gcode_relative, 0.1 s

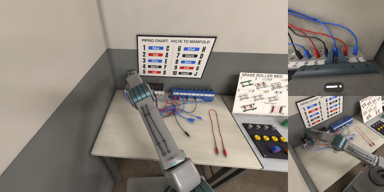R 762 210 51, 19 -2 -98, 10 99 0, 12. Base. Camera 8 148 706, 75 -2 -66, -2 -100 0

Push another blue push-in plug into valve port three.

G91 G1 X0.0 Y0.0 Z0.0 A0.0 B0.0 C0.0 S22.1
